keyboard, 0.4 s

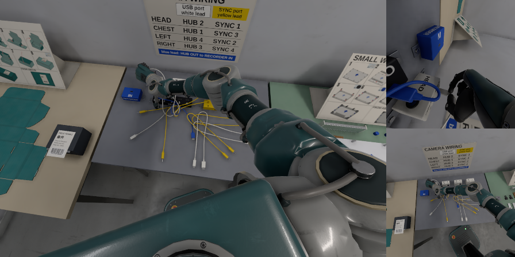R -220 648 612, 10 46 88, -98 -8 16, 0, tips 17 37 106, 21 53 108, 7 45 63, -10 42 56, -22 41 51. Base. Head -18 65. Camera 742, 0 91 41, 100 0 0

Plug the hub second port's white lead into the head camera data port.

> d1 f2 s1
